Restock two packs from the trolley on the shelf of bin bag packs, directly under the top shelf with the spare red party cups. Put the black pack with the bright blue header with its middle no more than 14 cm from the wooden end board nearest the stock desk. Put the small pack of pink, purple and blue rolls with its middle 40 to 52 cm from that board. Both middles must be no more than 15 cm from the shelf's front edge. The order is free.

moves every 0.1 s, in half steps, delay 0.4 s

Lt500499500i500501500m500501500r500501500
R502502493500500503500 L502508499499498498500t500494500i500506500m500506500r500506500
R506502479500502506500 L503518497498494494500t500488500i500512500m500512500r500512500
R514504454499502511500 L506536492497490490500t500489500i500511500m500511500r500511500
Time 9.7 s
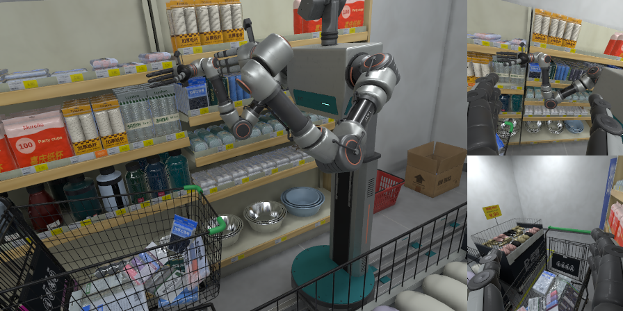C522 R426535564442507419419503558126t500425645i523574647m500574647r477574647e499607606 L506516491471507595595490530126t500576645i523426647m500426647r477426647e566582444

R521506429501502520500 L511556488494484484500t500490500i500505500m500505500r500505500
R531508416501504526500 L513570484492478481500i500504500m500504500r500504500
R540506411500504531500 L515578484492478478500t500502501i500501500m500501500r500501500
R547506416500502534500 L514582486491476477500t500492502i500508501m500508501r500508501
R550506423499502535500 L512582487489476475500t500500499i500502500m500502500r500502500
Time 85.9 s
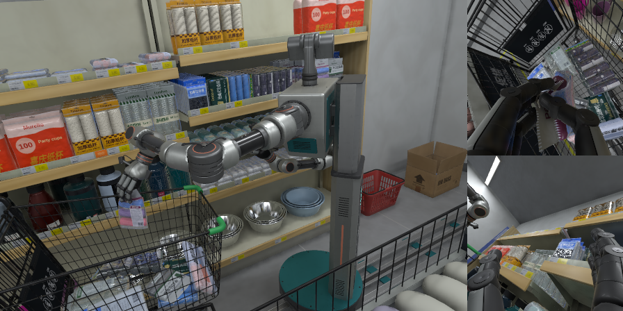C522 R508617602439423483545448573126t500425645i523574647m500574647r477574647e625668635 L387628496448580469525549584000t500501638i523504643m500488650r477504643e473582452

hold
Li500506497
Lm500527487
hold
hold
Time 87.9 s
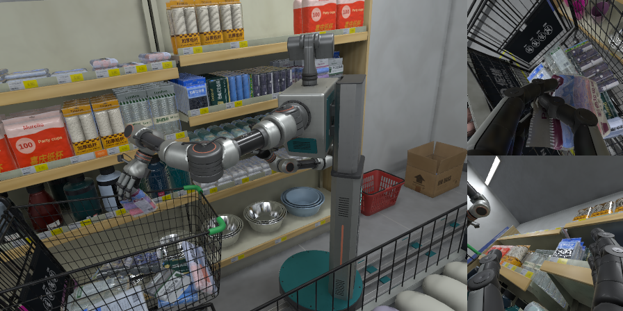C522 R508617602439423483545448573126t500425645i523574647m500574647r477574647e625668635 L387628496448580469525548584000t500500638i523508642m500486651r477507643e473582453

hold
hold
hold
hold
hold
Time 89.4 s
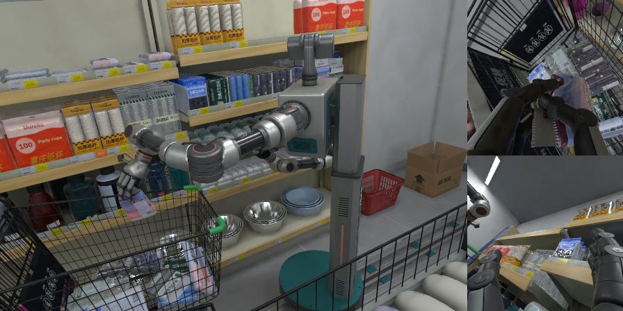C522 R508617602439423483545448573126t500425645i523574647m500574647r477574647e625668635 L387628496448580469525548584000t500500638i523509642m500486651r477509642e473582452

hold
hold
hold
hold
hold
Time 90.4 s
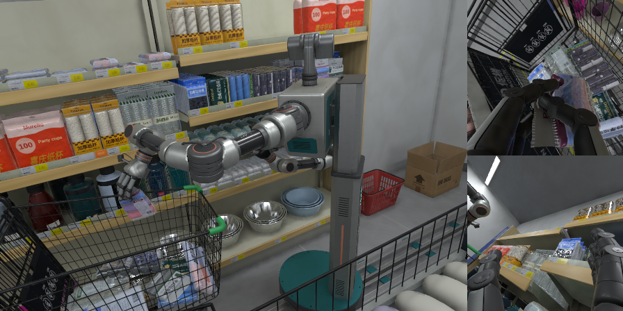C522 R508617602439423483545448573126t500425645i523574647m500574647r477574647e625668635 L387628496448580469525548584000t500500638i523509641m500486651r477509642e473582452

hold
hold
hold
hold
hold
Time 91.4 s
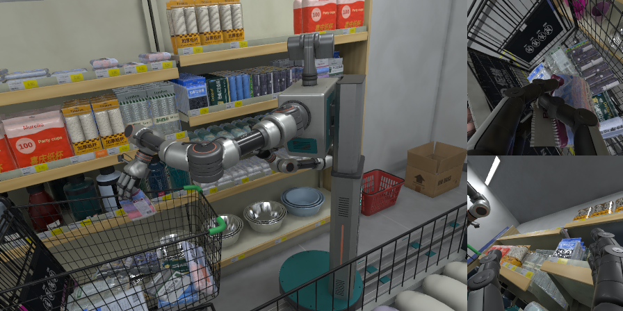C522 R508617602439423483545448573126t500425645i523574647m500574647r477574647e625668635 L387628496448580469525548584000t500500638i523509641m500486652r477509642e473582452

hold
hold
hold
hold
hold
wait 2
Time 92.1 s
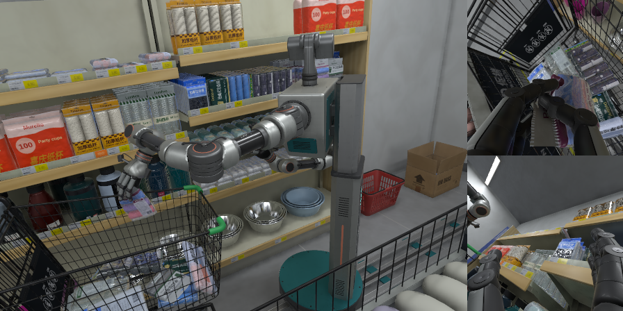C522 R508617602439423483545448573126t500425645i523574647m500574647r477574647e625668635 L387628496448580469525548584000t500500638i523509641m500486652r477509642e473582452

hold
hold
hold
hold
hold
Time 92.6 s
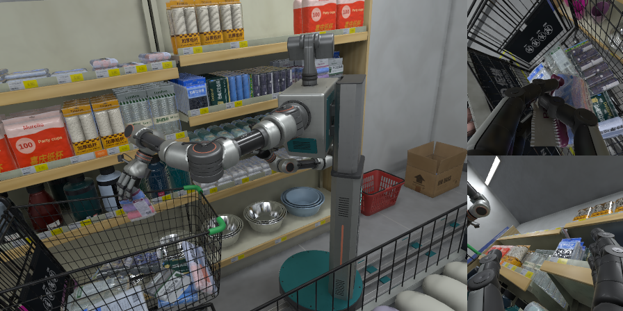C522 R508617602439423483545448573126t500425645i523574647m500574647r477574647e625668635 L387628496448580469525548584000t500500638i523509641m500486652r477509642e473582452

hold
hold
hold
hold
hold
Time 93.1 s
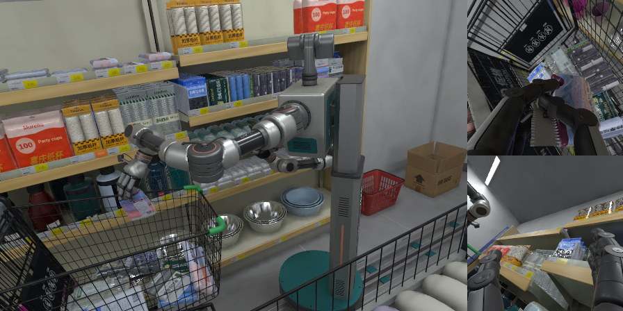C522 R508617602439423483545448573126t500425645i523574647m500574647r477574647e625668635 L387628496448580469525548584000t500500638i523509641m500486652r477509642e473582452

hold
hold
hold
hold
hold
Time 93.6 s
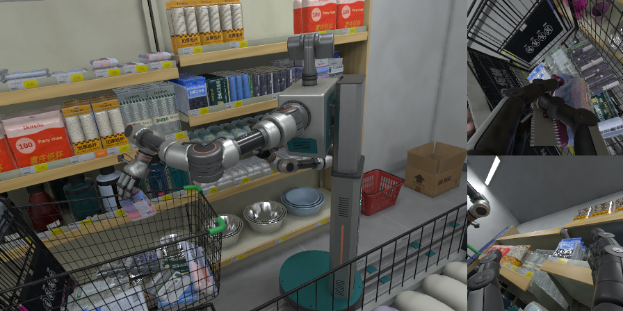C522 R508617602439423483545448573126t500425645i523574647m500574647r477574647e625668635 L387628496448580469525548584000t500500638i523509641m500486652r477509642e473582452

hold
hold
hold
hold
hold
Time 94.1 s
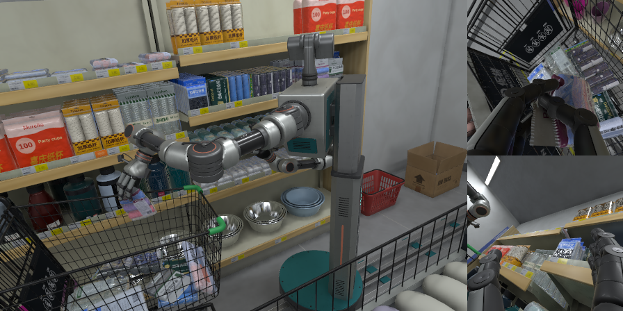C522 R508617602439423483545448573126t500425645i523574647m500574647r477574647e625668635 L387628496448580469525548584000t500500638i523509641m500486652r477509642e473582452

hold
hold
hold
hold
hold
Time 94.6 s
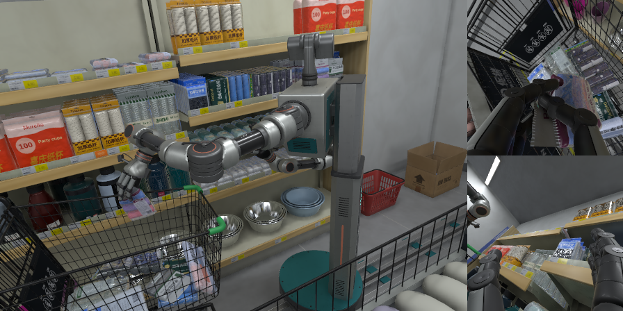C522 R508617602439423483545448573126t500425645i523574647m500574647r477574647e625668635 L387628496448580469525548584000t500499638i523509641m500486652r477510642e473582452

hold
hold
hold
hold
hold
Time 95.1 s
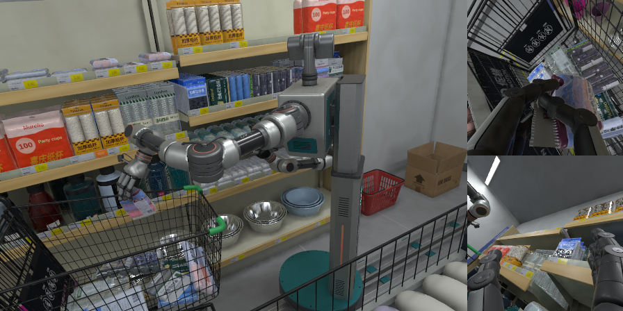C522 R508617602439423483545448573126t500425645i523574647m500574647r477574647e625668635 L387628496448580469525548584000t500499638i523509641m500485652r477510642e473582452

hold
hold
hold
L501484510501504502500
L501468523501508502500
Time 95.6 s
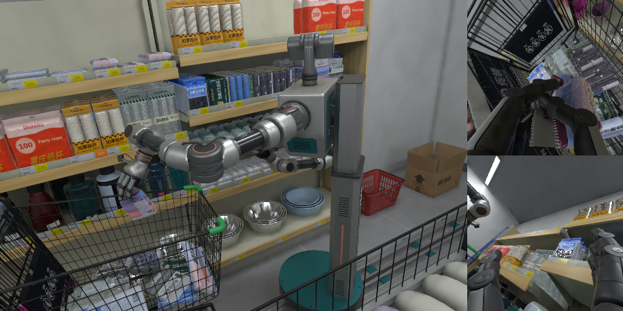C522 R508617602439423483545448573126t500425645i523574647m500574647r477574647e625668635 L387628496448580469525548584000t500499638i523509641m500485652r477510642e473582452

L501452541503516503500
L502442558504522507500
L504436570505526509500
L507436573504528507500m500531485
L508436572504528507500
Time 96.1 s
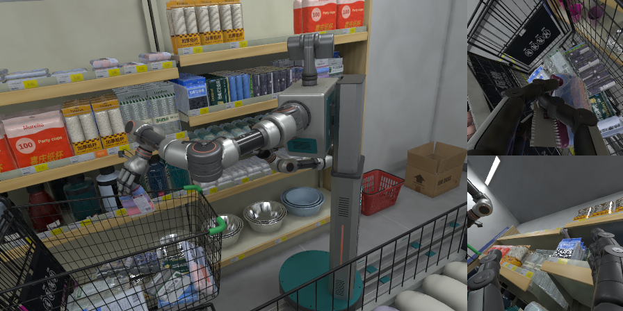C522 R508617602439423483545448573126t500425645i523574647m500574647r477574647e625668635 L387622501445579474530548582000t500500638i523509641m500485652r477510642e472581453

L511438572505528509500e490482513
L514440569503528510500e492480512
L519440568502528512500
L520442567502528512500
L524446566502528512500
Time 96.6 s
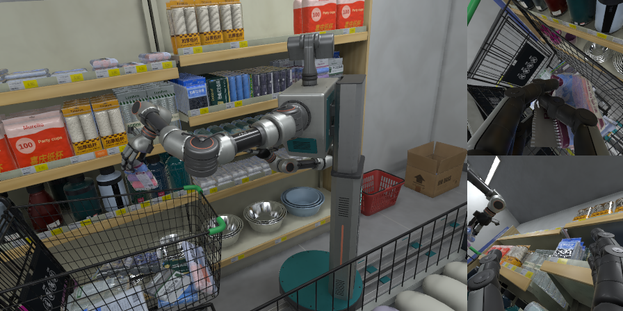C522 R508617602439423483545448573126t500425645i523574647m500574647r477574647e625668635 L388604522434575492546549574000t500500638i523509641m500485652r477510641e469577457

L529448565502528512500
L530450563500528513500
L533454561500528513500
L538454560500528513500t500486492
L541458557499528514500
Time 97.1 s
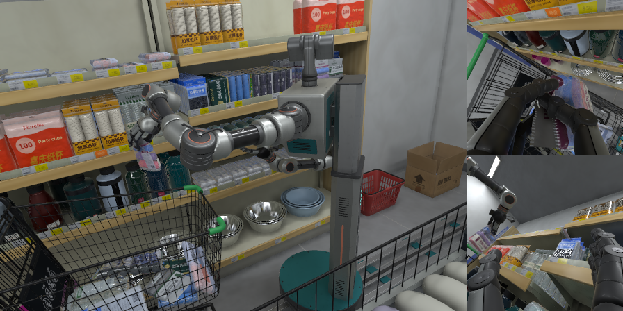C522 R508617602439423483545448573126t500425645i523574647m500574647r477574647e625669635 L395587543426566514560555559000t500500638i523509641m500485652r477510641e467574460

L542462556500528516500
L547464555500528516500
L550466552497528515500
L553468550497528515500
L556468550499528517500
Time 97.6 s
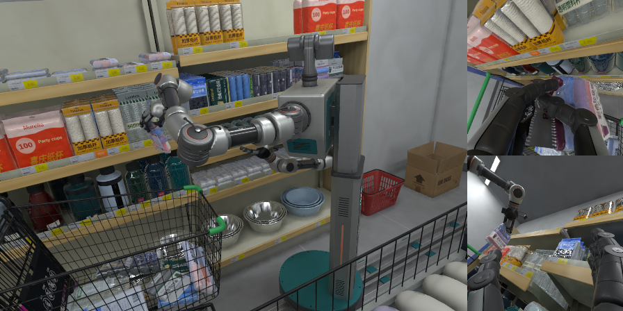C522 R508617602439423483545448573126t500425645i523574647m500574647r477574647e625669635 L405576558424556532564563543000t500500638i523509642m500485652r477510641e465572463

L559462547497528518500
L562458545497528518500
L565456542497526518500e496478508
L568458540496526520500
L571460537494528521500
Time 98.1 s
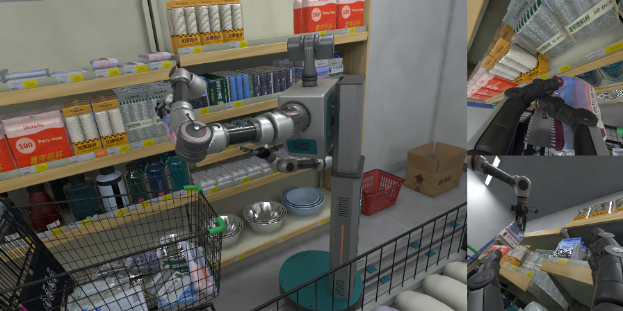C522 R508617602439423483545448573126t500425645i523574647m500574647r477574647e625669635 L419567573426545550562575524000t500500639i523509642m500485652r477510641e464570466

L571462534494528521500
L574464532496528520500
L576468530495528522500
L579472528495526522500
L580474526494526524500
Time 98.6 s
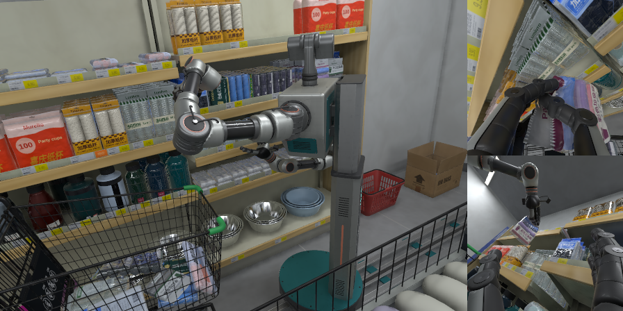C522 R508618602439423483545448573126t500425645i523574647m500574647r477574647e625668635 L441554585435533568548587503000t500500639i523509642m500486652r477510641e462564469

L581478521494528524500
L581482518494526524500
L577484513494524524500
L568488513494522521500
L550492510496518514500
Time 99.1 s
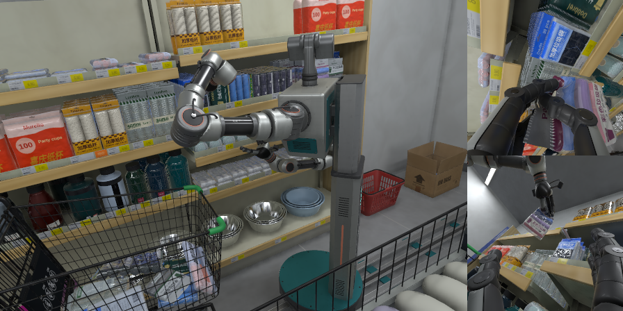C522 R508617602439423483545448573126t500425645i523574647m500574647r477574647e625668635 L461547592446525580529595490000t500500639i523509642m500486652r477510641e461560473

L531496505498510510500
L514498501498504504500
hold
L500500500500502500500
hold
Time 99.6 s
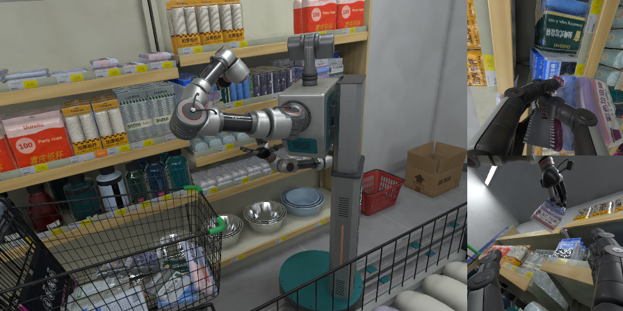C522 R508617602439423483545448573126t500425645i523574647m500574647r477574647e625668635 L477544595456521588510598482000t500500639i523509642m500485652r477510641e460556477

hold
hold
B498497500
B494493500
B490488500
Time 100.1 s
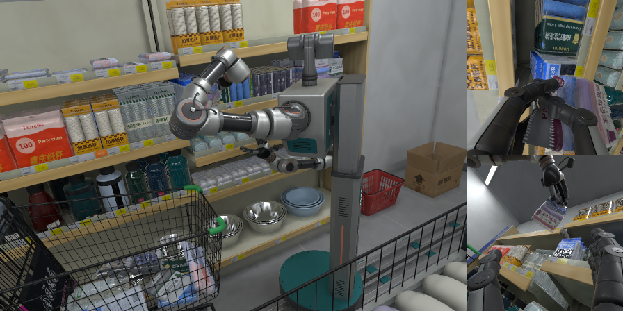C522 R508617602439423483545448573126t500425645i523574647m500574647r477574647e625668635 L478544595458521588510598481000t500500639i523509642m500486652r477510641e460556477

B486482500
B482477500
B479472500
B475467500
B471463500
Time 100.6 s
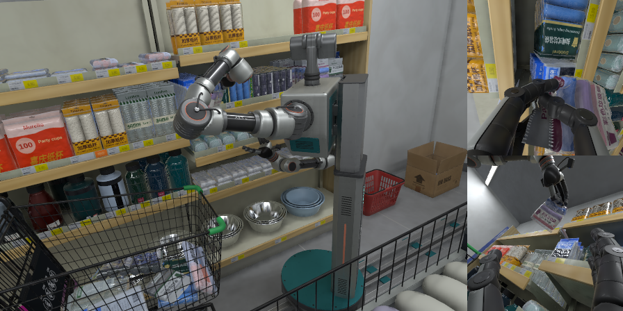C522 R514618604439423483545448573126t500425645i523574647m500574647r477574647e631668638 L483544598458521588510598481000t500500639i523509642m500486652r477510641e466556479

B468460500
B466456501
B464453501
B461450500
B459448500
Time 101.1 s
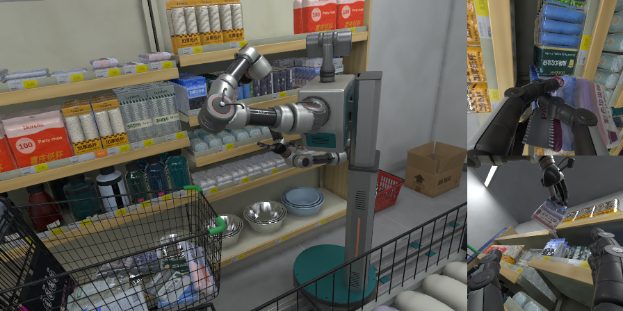C522 R535618615439423483545448573126t500425645i523574647m500574647r477574647e652668648 L505544609458521588510598481000t500500639i523509642m500486652r477510641e488556490

B458446500
B458445500
B456445500
B456445501
B457444501
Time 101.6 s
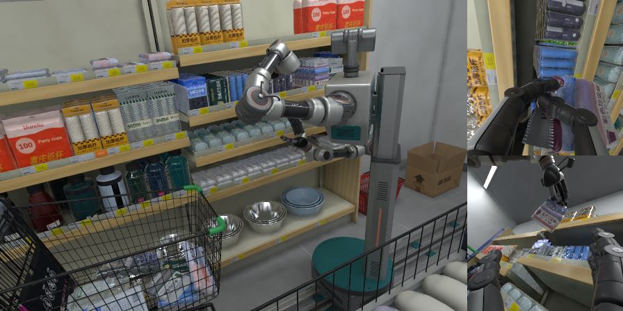C522 R567617631439423483545448573126t500425645i523574647m500574647r477574647e684668664 L537544624457521588510598481000t500500639i523509642m500486652r477510641e520556506

B458445500
B458447500
B459449500
B462451500
B464454500
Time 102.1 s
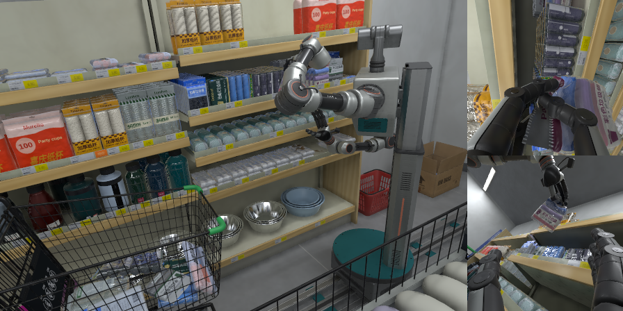C522 R606617650439423483545448573126t500425645i523574647m500574647r477574647e720668682 L576544643457521588510598481000t500500639i523509642m500486652r477510641e555556523

B466457501
B470460501
B473465500
L497500500 B475470500
B479474500
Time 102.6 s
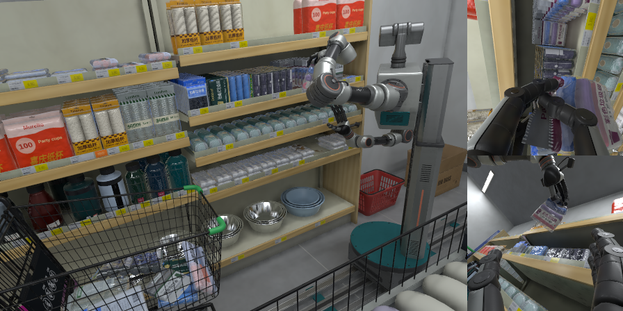C522 R633617663439423483545448573126t500425645i523574647m500574647r477574647e750668696 L603544657457521588510598481000t500500639i523509642m500486652r477510641e586556538

B484478500
B487483500
B491489500
B496494500
hold
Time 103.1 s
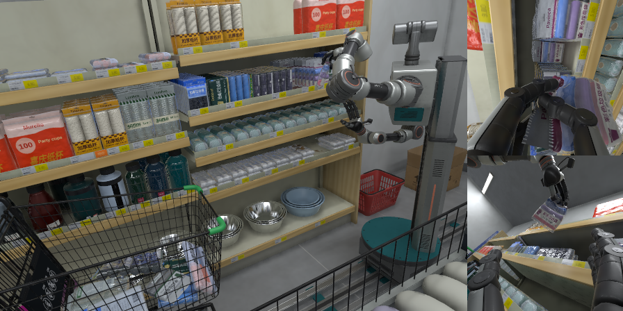C522 R652617672439423483545448573126t500425645i523574647m500574647r477574647e769668706 L622544666457521588510598481000t500500639i523509642m500486652r477510641e604556547

hold
hold
hold
hold
hold
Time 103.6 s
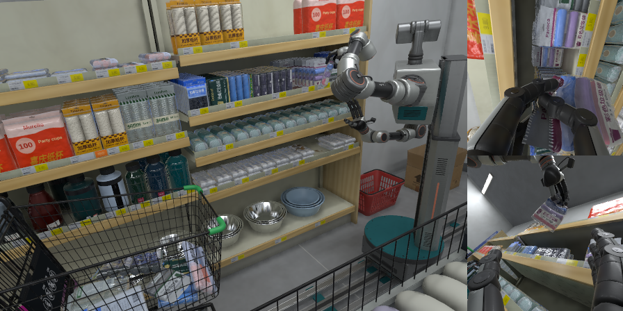C522 R655618674439423483545448573126t500425645i523574647m500574647r477574647e772668707 L625544667457521588510598481000t500500639i523509642m500486652r477510641e608556549

hold
hold
hold
hold
hold
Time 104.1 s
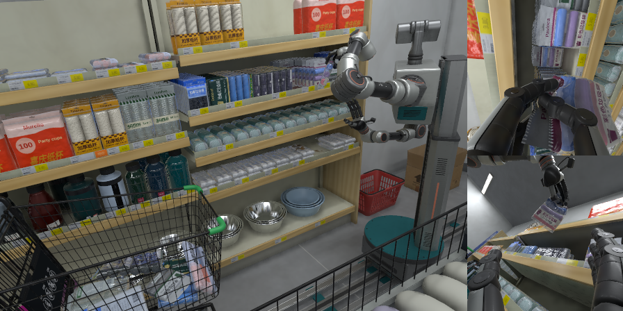C522 R655617674439423483545448573126t500425645i523574647m500574647r477574647e772668707 L625544667457521588510598481000t500500639i523509642m500486652r477510641e608556549

hold
hold
hold
hold
hold
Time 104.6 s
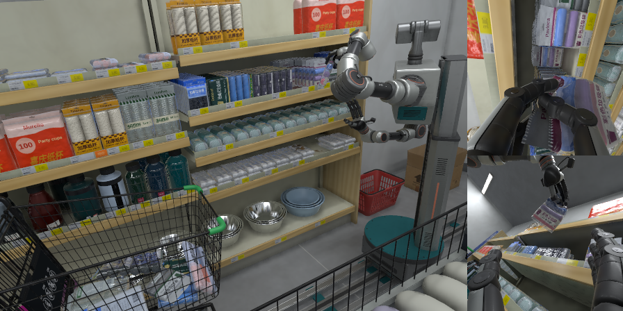C522 R655617674439423483545448573126t500425645i523574647m500574647r477574647e772668708 L625544667457521588510598481000t500500639i523509642m500485652r477510641e608556549

hold
hold
hold
hold
hold
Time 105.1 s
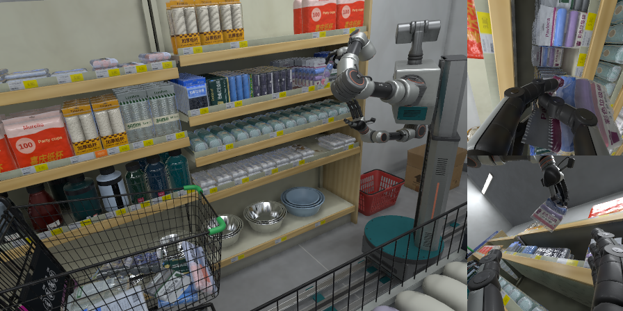C522 R655617674439423483545448573126t500425645i523574647m500574647r477574647e772668708 L625544667457521588510598481000t500500639i523509642m500485652r477510641e608556549

hold
hold
hold
hold
hold
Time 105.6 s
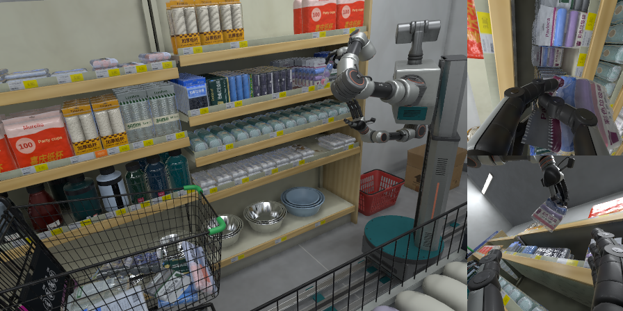C522 R655617674439423483545448573126t500425645i523574647m500574647r477574647e772668708 L625544667457521588510598481000t500500639i523509642m500486652r477510641e608556549

hold
hold
hold
hold
hold
hold
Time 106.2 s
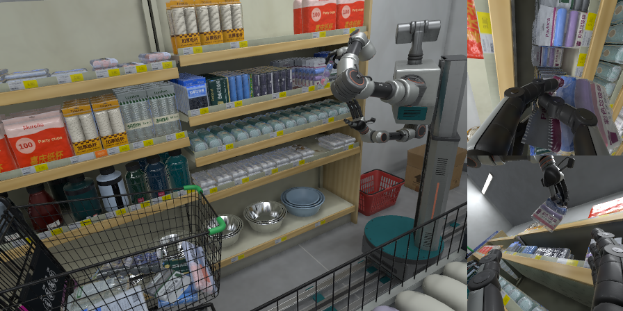C522 R655617674439423483545448573126t500425645i523574647m500574647r477574647e772668708 L625544667457521588510598481000t500500639i523509642m500485652r477510641e608556549

hold
hold
hold
hold
hold
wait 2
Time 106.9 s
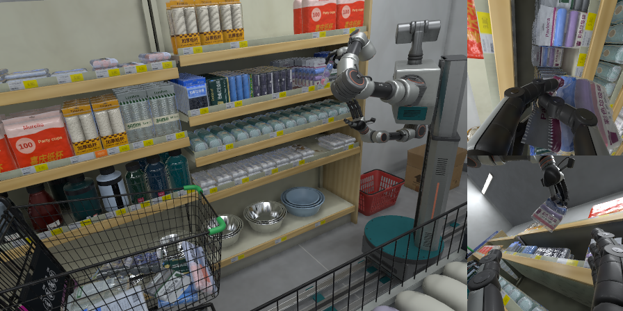C522 R655617674439423483545448573126t500425645i523574647m500574647r477574647e772668708 L625544667457521588510598481000t500500639i523509642m500485652r477510641e608556549

hold
hold
hold
hold
hold
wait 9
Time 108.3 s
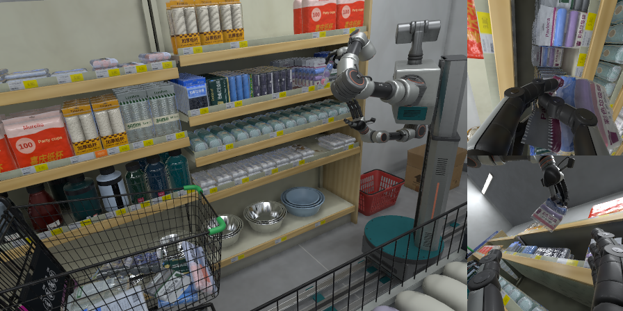C522 R655617674439423483545448573126t500425645i523574647m500574647r477574647e772668708 L625544667457521588510598481000t500500639i523509642m500485652r477510641e608556549

hold
hold
hold
hold
hold
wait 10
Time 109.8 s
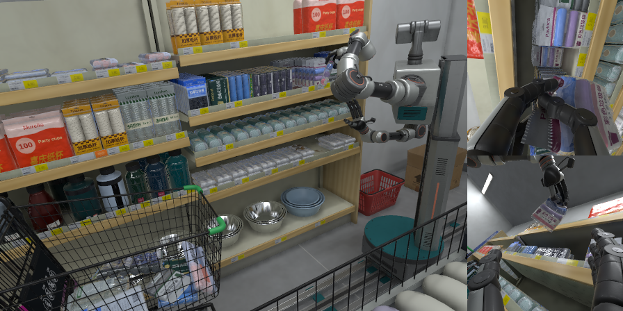C522 R655617674439423483545448573126t500425645i523574647m500574647r477574647e772668708 L625544667457521588510598481000t500499638i523509642m500485652r477510641e608556549

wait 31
L500498500497500500500
L500498500492500499500
L500498503485502497500
L501498504479502494500
L500496506476502494500
L500496506474502494500
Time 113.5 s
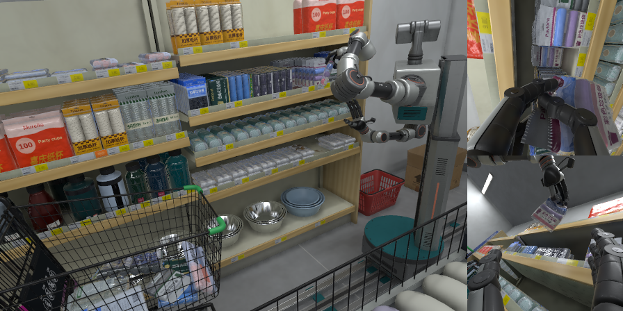C522 R655617674439423483545448573126t500425645i523574647m500574647r477574647e772668708 L625544667457523588510597480000t500499638i523509642m500485652r477510642e608555549

L500496503472504492500
L501496504474504494500
L500496506474502494500
L500496506474502494500
L500496506474502494500
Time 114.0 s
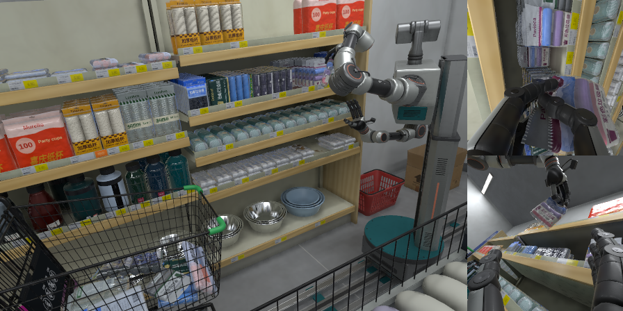C522 R655617674439423483545448573126t500425645i523574647m500574647r477574647e772668707 L625544668461543581515590459000t500499638i523509642m500485652r477510642e607549556

L500496506474502494500
L501496504474502494500
L501498504476502494500
L500498503485502497500
L500498503490500498500
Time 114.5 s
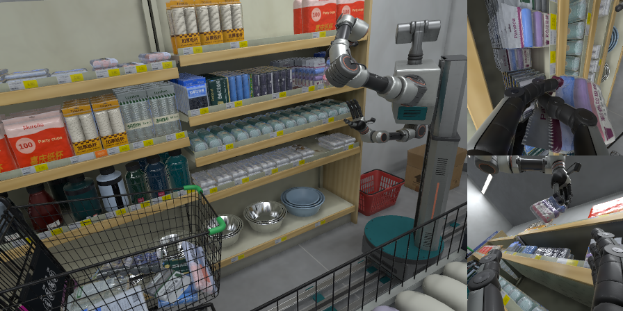C522 R655617674439423483545449573126t500425645i523574647m500574647r477574647e772668707 L625544669467565569519576437000t500499638i523509642m500485652r477510642e607542566

L500500500494500500500
L500500500
hold
hold
hold
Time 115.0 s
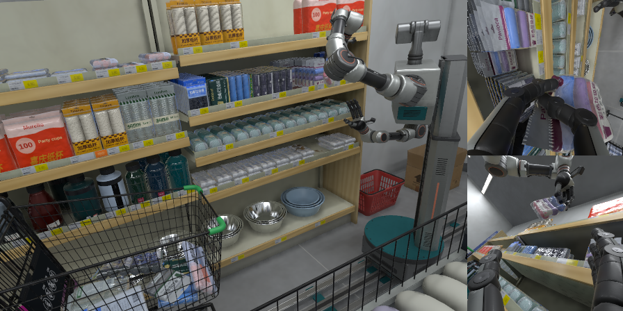C522 R655617674439423483545448573126t500425645i523574647m500574647r477574647e772668707 L625543670471577558521564426000t500499638i523509642m500485652r477510642e607538572

hold
hold
hold
hold
hold
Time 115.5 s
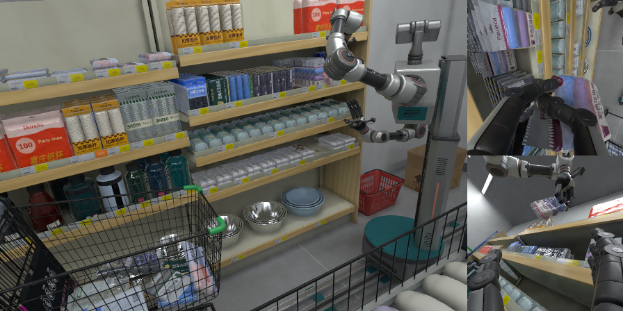C522 R655617674439423483545448573126t500425645i523574647m500574647r477574647e772668708 L625543670471577558521564426000t500499638i523509642m500485652r477510642e607538572

hold
hold
hold
hold
hold
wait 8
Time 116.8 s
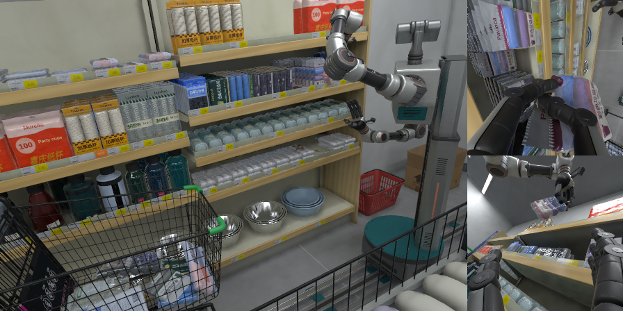C522 R655617674439423483545448573126t500425645i523574647m500574647r477574647e772668708 L625544670471577558521564426000t500499638i523509642m500485652r477510642e607538572

hold
hold
hold
hold
hold
hold
